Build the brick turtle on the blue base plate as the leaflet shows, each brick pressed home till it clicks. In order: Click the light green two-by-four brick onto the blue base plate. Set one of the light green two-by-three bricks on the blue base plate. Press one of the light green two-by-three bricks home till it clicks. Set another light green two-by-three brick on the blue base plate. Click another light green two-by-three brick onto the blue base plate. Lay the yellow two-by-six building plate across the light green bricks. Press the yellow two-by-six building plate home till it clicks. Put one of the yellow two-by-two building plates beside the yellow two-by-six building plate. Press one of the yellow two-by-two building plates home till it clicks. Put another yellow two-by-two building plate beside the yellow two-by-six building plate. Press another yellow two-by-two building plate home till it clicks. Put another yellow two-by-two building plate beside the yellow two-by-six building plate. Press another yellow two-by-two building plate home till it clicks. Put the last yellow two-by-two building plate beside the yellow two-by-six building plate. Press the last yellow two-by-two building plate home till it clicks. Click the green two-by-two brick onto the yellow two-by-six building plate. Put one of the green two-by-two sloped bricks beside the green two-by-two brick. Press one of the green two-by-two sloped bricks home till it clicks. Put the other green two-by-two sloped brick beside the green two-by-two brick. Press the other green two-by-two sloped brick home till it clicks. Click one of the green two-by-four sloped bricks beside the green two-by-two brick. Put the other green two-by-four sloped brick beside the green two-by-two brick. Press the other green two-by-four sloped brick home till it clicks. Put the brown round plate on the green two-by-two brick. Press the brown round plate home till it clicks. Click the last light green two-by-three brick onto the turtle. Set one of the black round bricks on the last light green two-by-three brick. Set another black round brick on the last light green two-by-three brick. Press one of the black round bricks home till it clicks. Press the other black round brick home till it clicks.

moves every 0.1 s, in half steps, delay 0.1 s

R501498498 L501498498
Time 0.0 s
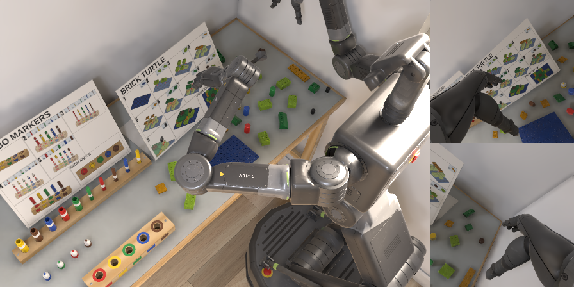C558 R572795567500600500428500570096t515488623i521606624m504606625r487607622l472604602e626808523 L509795477500600500572500430096t515512623i521394624m504394625r487393622l472396602e494770391

B501503501
B502512503
B504524506
B505537509
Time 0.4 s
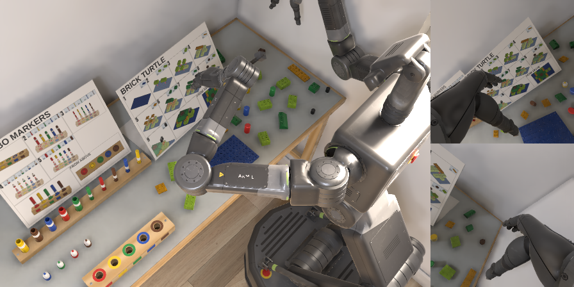C558 R569795565500600499428500569096t515488623i521606624m504606625r487607622l472604602e621808520 L506795474500600499572500431096t515512623i521394624m504394625r487393622l472396602e491770387

B507546512
B508554514
B508559515
B508562515
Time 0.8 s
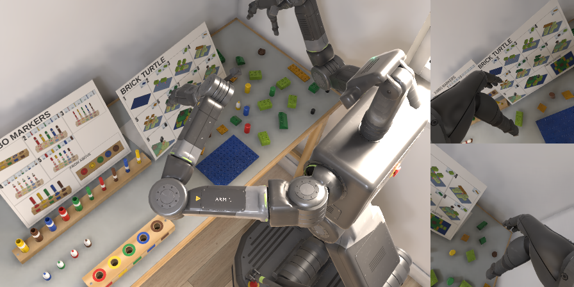C558 R547795551500600500426500567096t515488623i521606624m504606625r487607622l472604602e606808511 L488795458500600500574500433096t515512623i521394624m504394625r487393622l472396602e479770374

B509560515
B509558515
B507552513
B506544511
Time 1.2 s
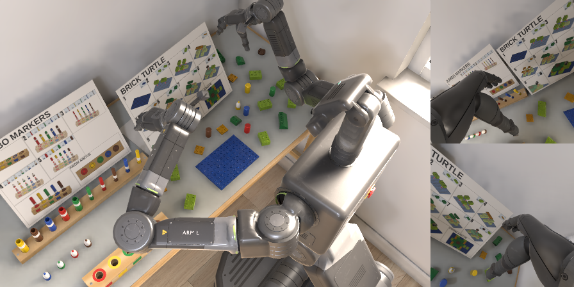C558 R518795529501600500422500563096t515488623i521606624m504606625r487607622l472604602e577808491 L464795434500600500577500437096t515512623i521394624m504394625r487393622l472396602e457770348

L508496502 B505534509
B504523506
B502510502
hold
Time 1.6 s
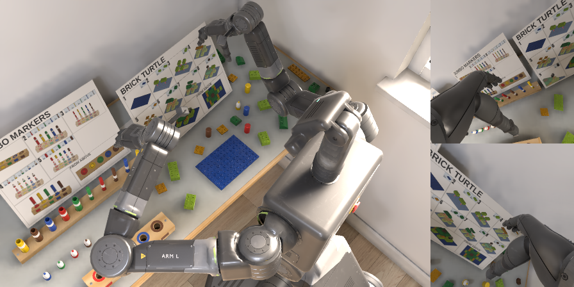C558 R508795521501600500421500562096t515488623i521606624m504606625r487607622l472604602e567808483 L455795424500600500579500438096t515512623i521394624m504394625r487393622l472396602e450770339

hold
hold
hold
hold
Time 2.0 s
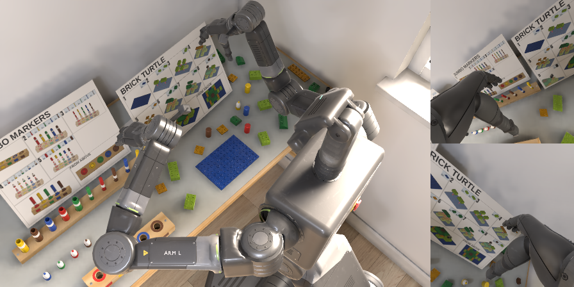C558 R509795522500600500421500562096t515488623i521606624m504606625r487607622l472604602e567808484 L457795426500600500579500438096t515512623i521394624m504394625r487393622l472396602e450770339

hold
hold
hold
hold
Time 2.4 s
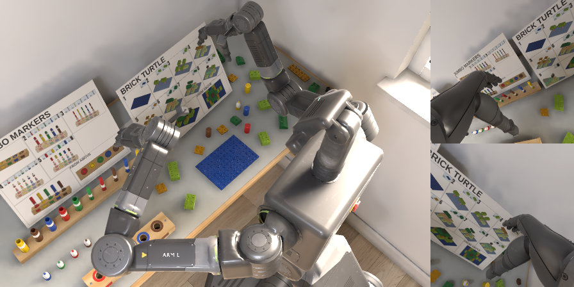C558 R509795522500600500421500562096t515488623i521606624m504606625r487607622l472604602e567808484 L456795425500600500579500438096t515512623i521394624m504394625r487393622l472396602e450770338

R503488499e504490502 L503488499e503510506
R501472498e511472506 L501472498e509516514
R501454498e514454508 L501456498e513512518
R501448498e514446508 L503450499e515504519
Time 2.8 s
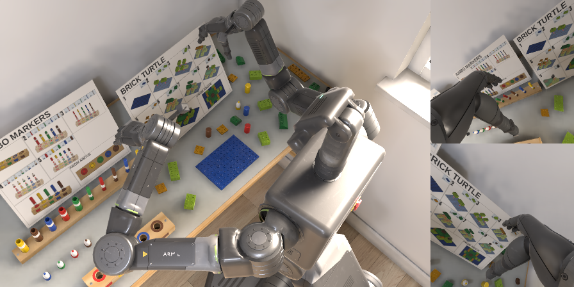C558 R509791522500600500421500562096t515488623i521606624m504606625r487607622l472604602e568806484 L456791425500600500579500438096t515512623i521394624m504394625r487393622l472396602e451772340

R503452499e513448505 L503454499e516500520
R503462499e516456504 L503462499e517502518
R501480498e514474503 L501478498e516516517
Re509490505 Le511520513
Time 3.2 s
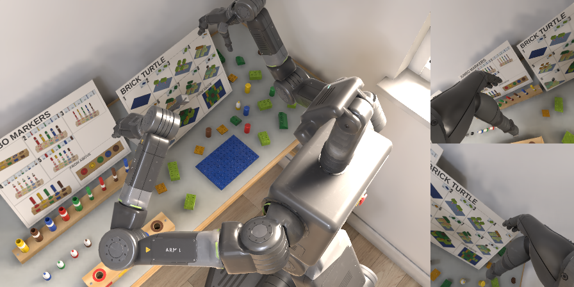C558 R509782522500600500421500562096t515488623i521606624m504606625r487607622l472604602e571794486 L456782425500600500579500438096t515512623i521394624m504394625r487393622l472396602e455773344

hold
L501498498
hold
hold
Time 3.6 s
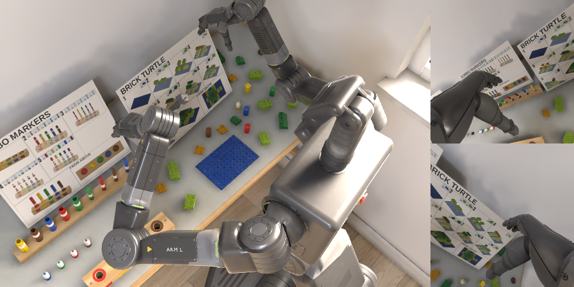C558 R509783522500600500421500562096t515488623i521606624m504606625r487607622l472604602e572794486 L456783425500600500579500438096t515512623i521394624m504394625r487393622l472396602e456775345

B500500502
B501500512
B502501529
B503501546
B504501559
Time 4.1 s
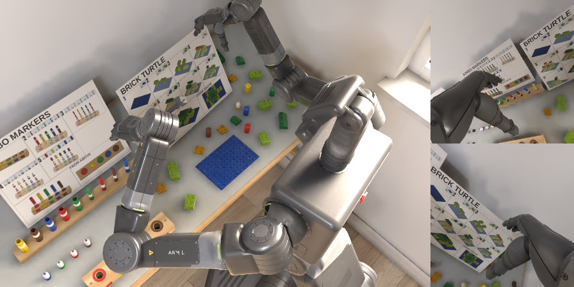C558 R501783519500600500418500557096t515488623i521606624m504606625r487607622l472604602e563794486 L453783419500600500582500443096t515512623i521394624m504394625r487393622l472396602e458775337

B505502565
B505502567
B504502562
B503501551
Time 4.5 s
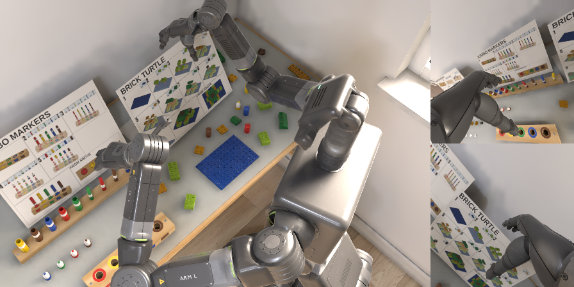C558 R473783503500600500409500541096t515488623i521606624m504606625r487607622l472604602e541794483 L445783397500600500591500459096t515512623i521394624m504394625r487393622l472396602e466775317

B502501536
B501500519
hold
hold
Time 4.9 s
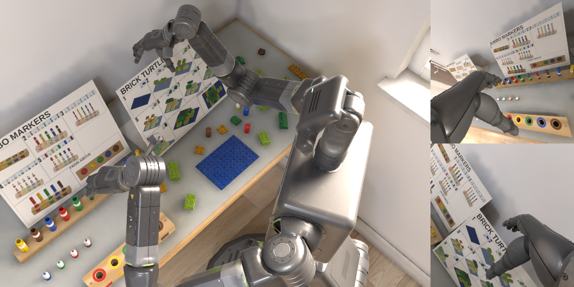C558 R461782494500600500405500532096t515488623i521606624m504606625r487607622l472604602e533794482 L444783385500600500595500468096t515512623i521394624m504394625r487393622l472396602e470775310

hold
hold
hold
hold
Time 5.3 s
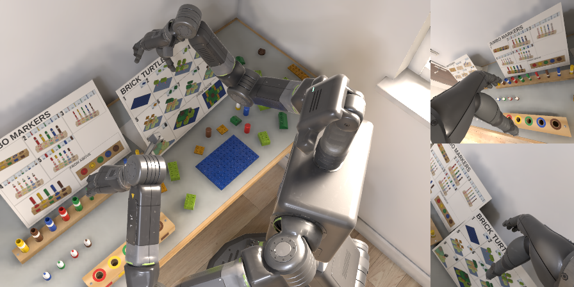C558 R462783495500600500405500533096t515488623i521606624m504606625r487607622l472604602e533794482 L444783386500600500595500468096t515512623i521394624m504394625r487393622l472396602e470775310

Rm500497500
Ri498500500m500480498r500487501l500497502
Ri496500500m500453483r500460494l502476507
Ri495500500m502444459r502439468l506444494
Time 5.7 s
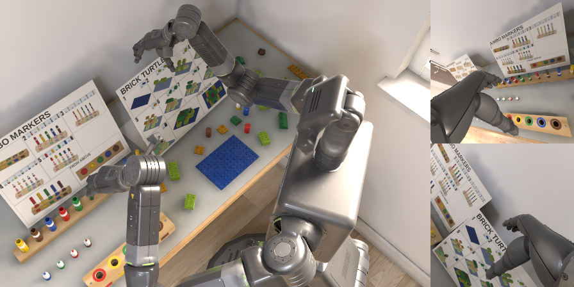C558 R462783495500600500405500532096t515488623i520606624m504594625r487599622l472602603e533794482 L444783386500600500595500468096t515512623i521394624m504394625r487393622l472396602e470775310

Rm502460454r503449451l507439465
Ri498500500m502484467r502475452l504461454
Rr501495473l502490464
Rm500499496l500500488
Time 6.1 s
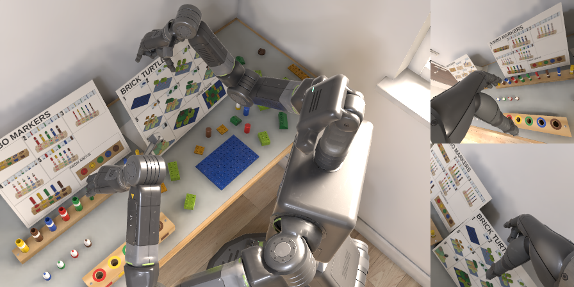C558 R462783495500600500405500532071t515488623i516604624m506544577r490540571l478537569e533794482 L444783386500600500595500468096t515512623i521394624m504394625r487393622l472396602e470775310

Rt500501500i500499500l501501494
R505510487500496500500t500506501i500493501m500500499
R510526469500492500500t500512501i500489501
R514548448500486500500t500515501i500485501
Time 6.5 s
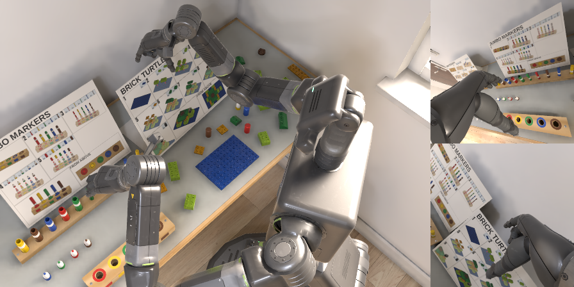C558 R462784493500600500405500531065t515491624i516600625m506543575r490540566l479539560e534796481 L444783386500600500595500468096t515512623i521394624m504394625r487393622l472396602e470775310

R518564433500482500500t500513500i500486500
R521576423500480500500t500512500i500487500
R522584417500478500500t500504500i500498500
R522590417500476500500t500512500i500490500m500500499r500500499l500500499
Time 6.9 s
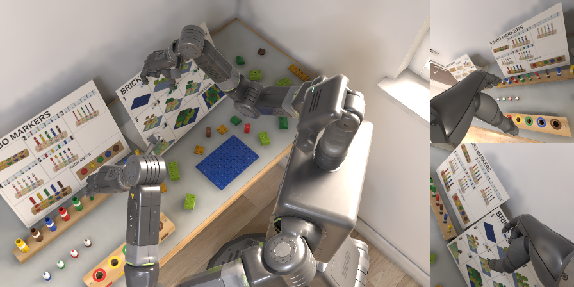C558 R465798480500600500402500519040t515508624i516583625m506544574r490540566l479539559e543808474 L444783386500600500595500468096t515512623i521394624m504394625r487393622l472396602e470775310

R521592418500476500500t500504500i500496500m501500500r500501500l500500501
R521598418500476500500t500504500m501500500r500500501
R521598423500476500500t500502500i500496500m500500501r500500501l500500501
R519600426500476500500t501513498i501485498m500500498r500500498l500501498
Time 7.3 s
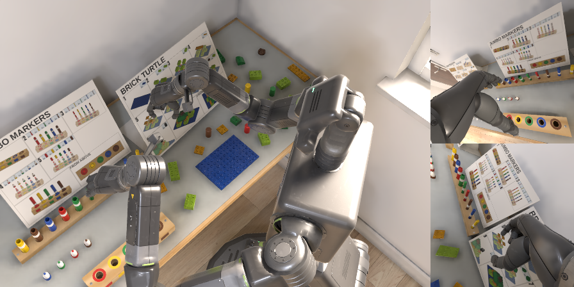C558 R469817463500600501400500502032t515514624i516579625m507544574r490540566l479539560e555819466 L444783386500600500595500468096t515512623i521394624m504394625r487393622l472396602e470775310

R518602433497476501500t500501500i499500500m499500500r500500499l500500499
R517604439497476501500
R515600447500478500500i499509501r500500501
R513584459500482500500
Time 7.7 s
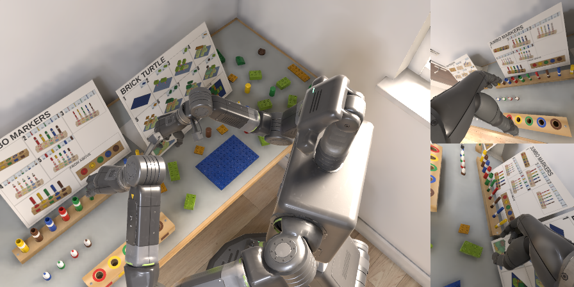C558 R473838450500600500401500485028t515517624i515577625m506544574r490540565l478539559e566824461 L444783386500600500595500468096t515512623i521394624m504394625r487393622l472396602e470775310

R509570471500486500500
R506542485499492502500e518508487
R503518495
hold
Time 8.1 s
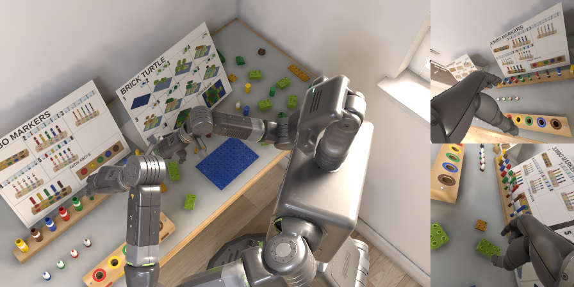C558 R474850445500600500403500477031t515515624i515578625m506544574r490540566l478539559e570826458 L444783386500600500595500468096t515512623i521394624m504394625r487393622l472396602e470775310

hold
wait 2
R502496501
R503494499
hold
